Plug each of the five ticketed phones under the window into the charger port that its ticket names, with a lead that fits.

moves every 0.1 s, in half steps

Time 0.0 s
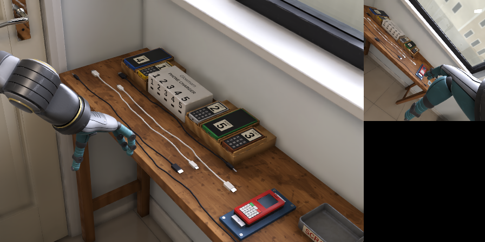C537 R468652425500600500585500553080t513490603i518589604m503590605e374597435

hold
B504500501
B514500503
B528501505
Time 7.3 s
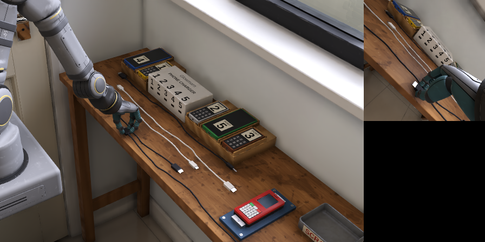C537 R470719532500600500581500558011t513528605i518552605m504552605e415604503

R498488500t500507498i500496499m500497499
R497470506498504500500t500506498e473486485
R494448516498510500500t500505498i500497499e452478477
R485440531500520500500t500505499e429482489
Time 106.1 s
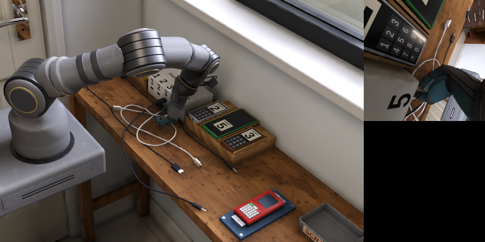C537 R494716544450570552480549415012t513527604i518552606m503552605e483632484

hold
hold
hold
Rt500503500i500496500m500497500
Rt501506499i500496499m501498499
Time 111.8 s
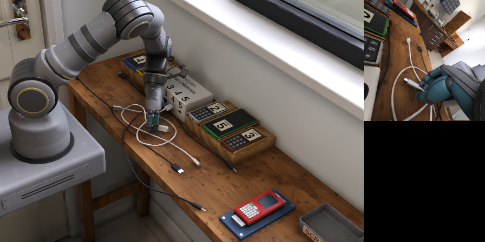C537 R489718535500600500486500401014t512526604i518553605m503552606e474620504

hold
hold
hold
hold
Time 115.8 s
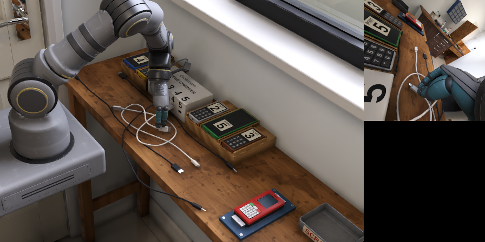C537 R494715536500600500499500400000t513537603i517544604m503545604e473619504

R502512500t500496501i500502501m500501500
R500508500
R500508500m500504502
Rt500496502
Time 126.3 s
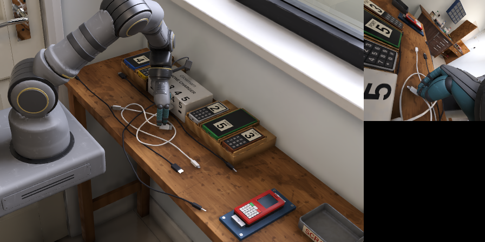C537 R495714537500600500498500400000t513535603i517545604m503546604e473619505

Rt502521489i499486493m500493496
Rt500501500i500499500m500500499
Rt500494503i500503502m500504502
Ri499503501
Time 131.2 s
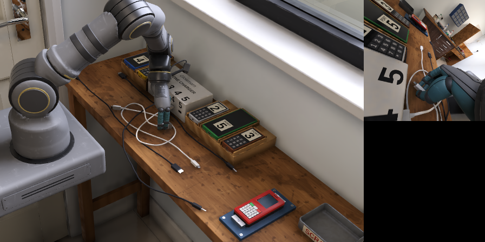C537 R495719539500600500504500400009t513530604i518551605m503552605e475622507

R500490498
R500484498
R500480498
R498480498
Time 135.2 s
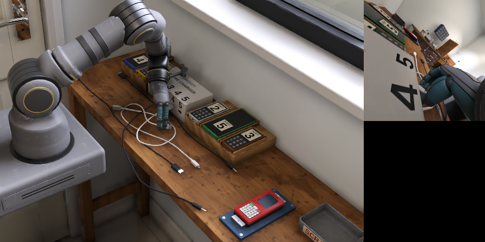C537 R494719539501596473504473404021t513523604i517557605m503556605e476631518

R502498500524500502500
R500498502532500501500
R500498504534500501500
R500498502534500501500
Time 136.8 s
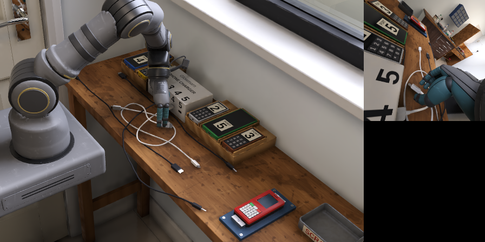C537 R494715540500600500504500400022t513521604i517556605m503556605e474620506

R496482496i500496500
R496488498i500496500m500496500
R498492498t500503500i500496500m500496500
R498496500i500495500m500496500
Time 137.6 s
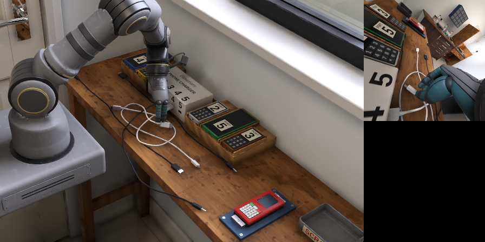C537 R493713539500600500504500400006t513529604i517547605m503547605e473619505

Rt500503499i500497499m500499500
R500502500t502518492i499486494m501493497
Rt500501500i500499500m500499500
Rt501514495i500492497m500496498
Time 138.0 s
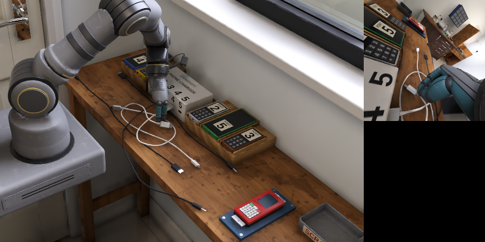C537 R493713539500600500504500400000t513535602i517543604m504544603e473619506

Rt501508498i500495498m500499500
Rt500494502i500503501m500503501
Rt500494503i500504501m500504502
R502500496t500490502i500508501m500509501
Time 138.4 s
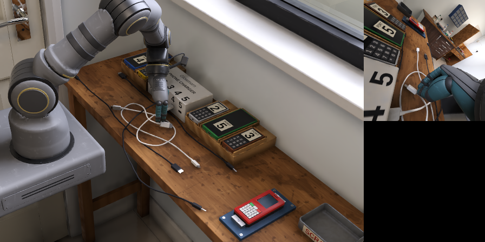C537 R493713539500600500504500400000t513533604i517546605m504546605e473619506

R505498494
R507498491
R507500489
R509502487500502500500
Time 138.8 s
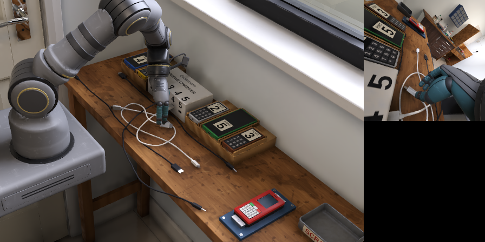C537 R494713538500600500504500400013t512527605i517552605m504552605e473619505

R509504487
R507506491
R505510494
R502512498
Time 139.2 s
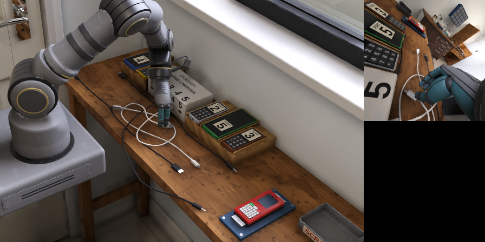C537 R495714537500600500503500400013t513526604i517552605m504553605e473619504

R500512500
R500512502
R500512502
R500510502
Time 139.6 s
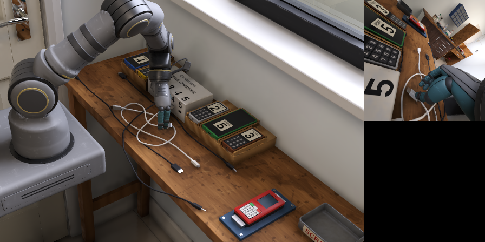C537 R495716537500600500503500400014t512526605i517552605m504553605e474620505

R500510504
R500510504
R502508504
R502506504t501501500
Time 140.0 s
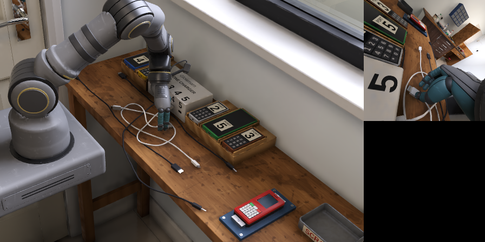C537 R495718537500600500503500400014t512526605i517552605m504553605e474621506

hold
hold
hold
hold
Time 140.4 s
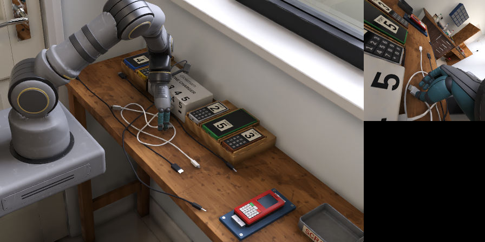C537 R495718538500600500503500400013t512527604i517552605m504553605e475622506

Rt501499500
hold
hold
hold
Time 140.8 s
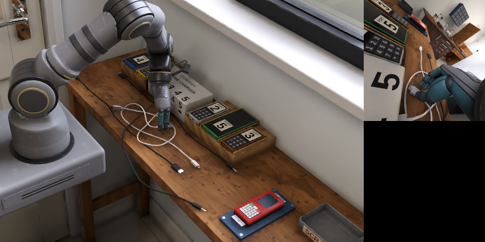C537 R495718538500600500503500400013t513527604i517552605m504553605e475622506

R500502498500498500500
R502502498506494501500t501498501
R502504498514488501500
R504504496518482502500
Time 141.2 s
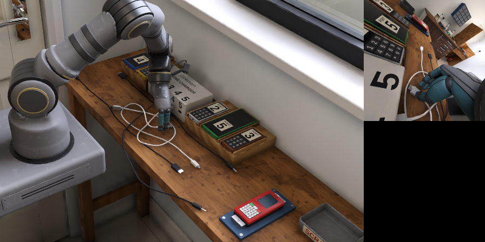C537 R495718538500600503506503400013t513527604i517552605m504553605e474621505

R504506496522482502500
R502506498528486505500
R502508500532492505500
R502508502526496505500
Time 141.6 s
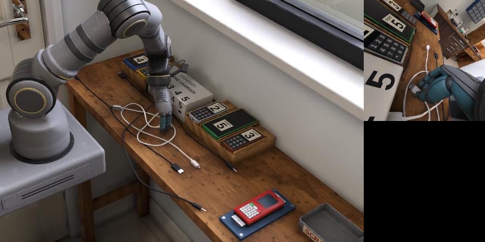C537 R495719538497599517514517402012t513527604i517552605m504553605e473617499

R500508504t501497501
R499506508500500500500
R499506510488500497500
R499508510478500496500t501497500
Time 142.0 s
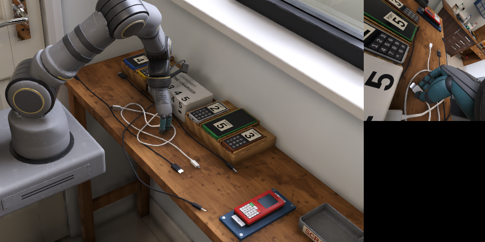C537 R495719539497598521514521403013t513526605i517552605m504553605e472617498

R501508508472500495500
R499508506472500497500
R499508506474500497500i501501500
R500508504480500498500t500502500
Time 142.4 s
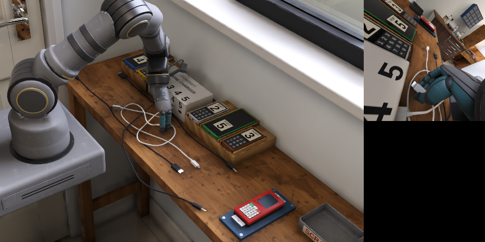C537 R495720539499600508515508401016t513523605i517552605m504553605e474620505

R500506504486500499500t500504499i500499500
Rt500514496i499493498m500497499
R502506500t501522492i499486495m500493498
Rt502524490i499485494m500493497
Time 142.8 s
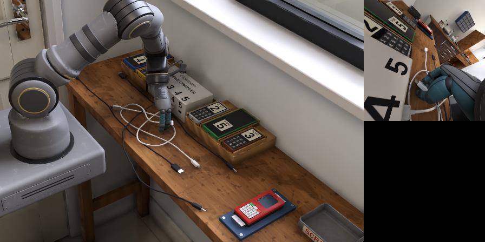C537 R495720539500600500514500401000t513535602i517545603m504550604e475622508

Rt501512495i500492497
Rt501503499i500496499m500499500
Rt502499502i500498500m500502502
Rt501497502
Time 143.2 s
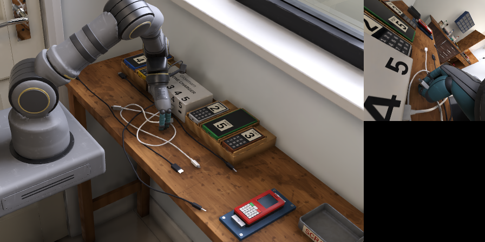C537 R495720539500600500515500401000t513537601i517545603m504547603e475622508

Rt501496501i500502500m500503501
Rt500496501i500504501m500503501
Rt500496501i500504501m500503501
R500500500t500493501i500506501m500505501
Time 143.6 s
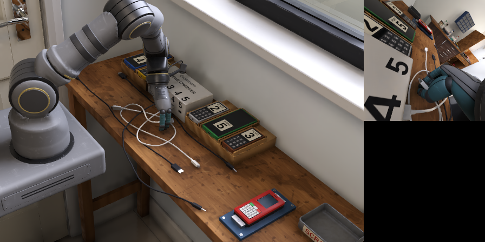C537 R495720540500600500515500401000t513535602i517546603m504549604e475622508

R500498500t500489502i500510502m500508501
R500496500t500487502i501511502m500509501
Rt500489502i501510502m500507501
Rt500492501i500508501
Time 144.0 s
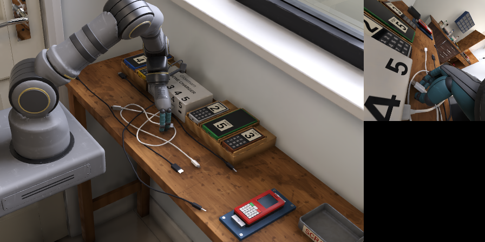C537 R495720540500600500515500401022t513522604i518556605m504558605e474622508

R500498498t500497500
Ri500504500
R502498500t500501500
R502496500i500499500
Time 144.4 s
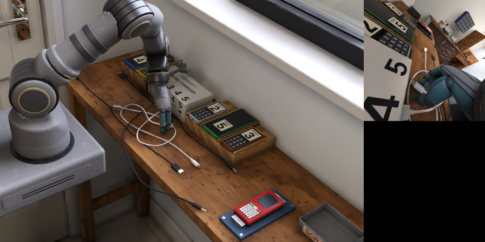C537 R495720540500600500515500401028t513520604i518562606m504559605e474622507

R502494500i500497500
R500488500
R500484498
R498478498
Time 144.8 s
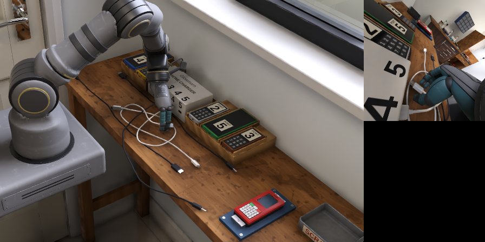C537 R495718540500600500515500401026t513520605i518559606m504559605e474621507

R496476498
R494474499
R492476499e495488489
R494482499
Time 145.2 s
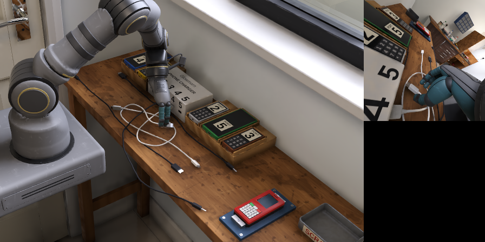C537 R494714540500600500515500401026t513520605i518559606m504559605e472619506

R494488497
hold
hold
hold
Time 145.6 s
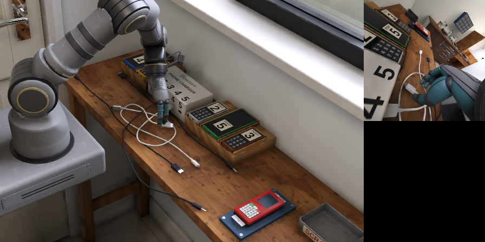C537 R493713539500600500515500401026t513520605i518559606m504559605e472618505

Rt500501500i500498500
R504502496506500501500t500505499i500496499m500499500
R509502495512500503500t502521494i499486496m500493498
R511502491523500508500t500503500i500497500m500499500
R513502489533500511500t501515495i500490497m500494498
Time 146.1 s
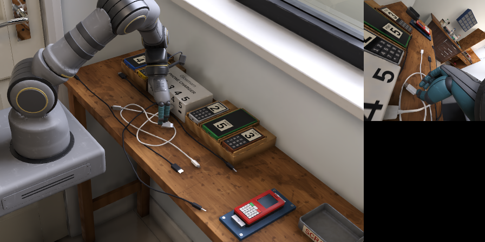C537 R494713539498600505514506401007t514532602i517549604m504555604e472617502

R513504489541502514500t499491503i501506502m500501501
R513506489543502514500t499491502
R511508491541502512500
R511510493537500512500
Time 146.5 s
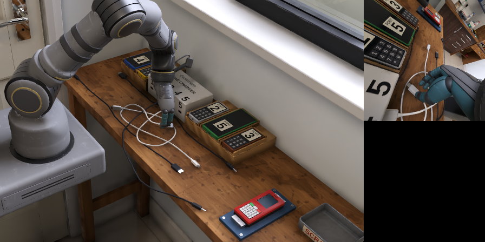C537 R496714538491596528512529405018t513525604i518555605m504556605e471614492

R509510495527500507500
R506512499516500506500
R502512502
R500512504
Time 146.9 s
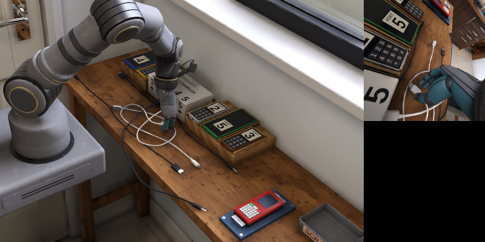C537 R497716538487591539511540409020t513523604i518555606m504556605e471614487

R500510504
R500510504
R500510504
R500510504
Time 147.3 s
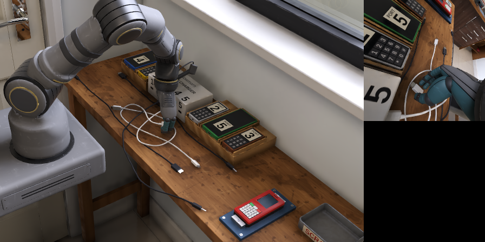C537 R497718539487591539511540409020t513523604i518555606m504556605e472615488

hold
hold
hold
R500502500
Rt500503500i500497500m500497500
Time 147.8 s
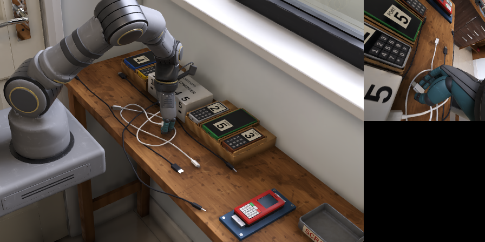C537 R496718539487591539511540409019t513523604i518555605m504556605e472616488

R500504500t500505500i500495500m500495500
Rt500505500m500495500
Rt501515495i499491497m500496498
Rt505533483i499480490m500491495
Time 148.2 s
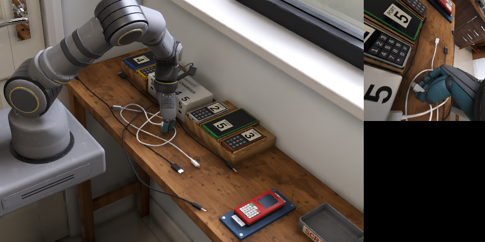C537 R496719539487591539511540409012t512526605i518551605m504551605e472616488

Rt507541474i498473485m501487493
Rt506537478i501475486m501488494
Rt506537477i502472485m501488494
R502500500t505535479i500474486
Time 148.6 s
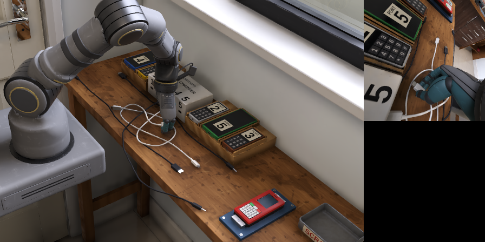C537 R496719539487591539511540409009t513529604i517551605m505551604e472616488

Rt504531483i500478489m499490495
Rt503526487i499482492m499492496
Rt503522490i500484493m499493497
Rt502519492i502486495m500495498
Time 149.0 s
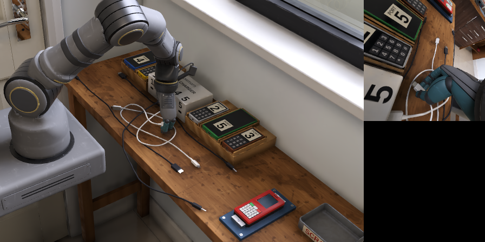C537 R497719539487591539511540409010t513528604i516551605m503551604e472616488

Rt502519492
Rt502518493i499487495m500495498
Rt502519493
Rt503523490i499484493m500493497
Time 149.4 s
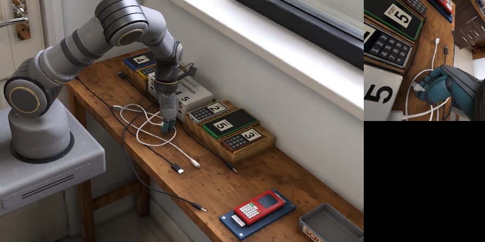C537 R497719539487591539511540409011t512528604i517551605m503552605e472616488

Rt504526487i500482491m501492496
R498498500t504528486i499480491m501491496
R496496500t505532484i496480491m500488495
R494494499t507533482i494480490
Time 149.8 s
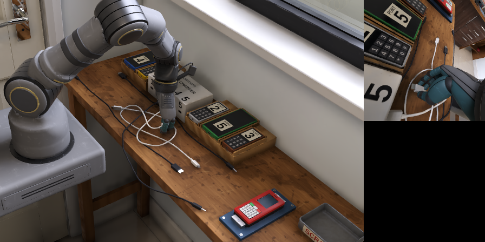C537 R496718539487591539511540409008t509530603i520550605m503553605e472616488

R494494499t507527488i496482492m501489496
R492494499t506520492i497485494m502491497
R492492499498498498500t506517494i496487495m501492497
R492492501492492495500t505513496i496490497m500492498
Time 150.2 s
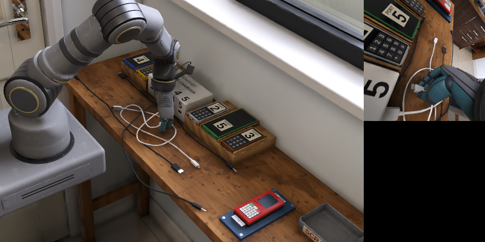C537 R495717539488591538512540409009t509529604i518551605m503552605e471615488

R493490505485484490500t505511497i499491497m500494498
R495490508477478486500t504509498i500493498m501496499
R495490510474474481500t503507498i499494498
R497490510472472477500t502506499i499496499m501498499
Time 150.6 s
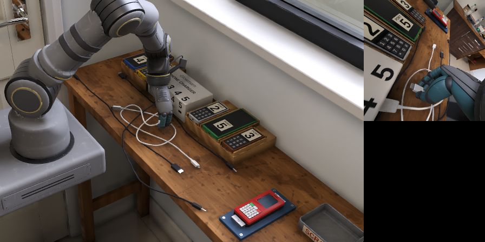C537 R494716540491596526526527407011t511528604i518551605m503551606e470613493

R497490510472470475500t501505499
R499490512474470475500t501505499
R499492512476470474500t501505499i500496499m500499500
R501494512476470474500t501504499i500497499
